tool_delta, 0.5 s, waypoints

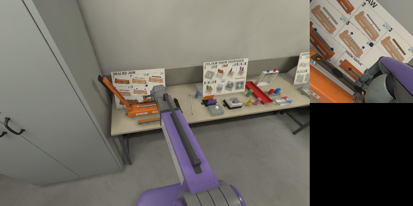R -10 731 698, 0 100 0, -18 0 98, 11, tips 15 35 122, 23 61 122, 6 60 123, -8 28 65, -16 31 56. Base. Head -10 47. Camera 867, 0 73 68, 100 0 0

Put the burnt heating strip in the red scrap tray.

R315455458500500500489t502520492i499489497m500489495r500500498l500500501 B500500500
